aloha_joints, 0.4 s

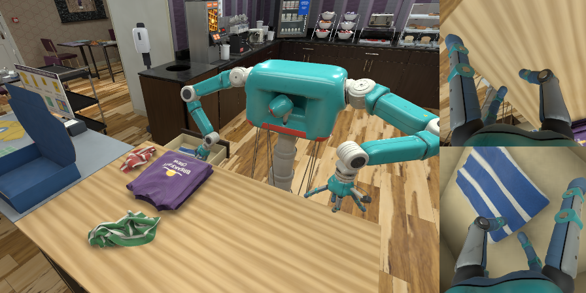R joints 17 72 -90 112 -164 74 172, 134 -516 694, 0 -54 -84, 2 84 -54, 28, tips 0 -21 123, 95 0 110, 0 21 123, -95 0 110. L joints 61 67 -65 111 -97 84 68, 422 293 959, 0 0 -100, 98 19 0, 33, tips 0 23 123, 91 0 113, 0 -23 123, -96 0 108. Torso joints 508. Base. Camera 1112 249 1590, -71 -44 -55, -51 86 -2
[1.070, 1.161, -1.132, 1.943, -1.694, 1.465, 1.186, 0.26, 0.000, 0.023, 0.123, 0.091, 0.000, 0.113, 0.000, -0.023, 0.123, -0.096, 0.000, 0.108, 0.289, 1.248, -1.573, 1.946, -2.860, 1.286, 3.006, 0.22, 0.000, -0.021, 0.123, 0.095, 0.000, 0.110, 0.000, 0.021, 0.123, -0.095, 0.000, 0.110, 0.508, 0.000, 0.000, 0.000]

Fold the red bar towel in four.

[1.070, 1.162, -1.132, 1.944, -1.694, 1.465, 1.187, 0.25, 0.000, 0.023, 0.123, 0.095, 0.000, 0.110, 0.000, -0.023, 0.123, -0.096, 0.000, 0.108, 0.283, 1.276, -1.568, 1.965, -2.862, 1.236, 3.003, 0.21, 0.000, -0.020, 0.123, 0.097, 0.000, 0.108, 0.000, 0.021, 0.123, -0.096, 0.000, 0.108, 0.508, 0.000, 0.000, -0.001]
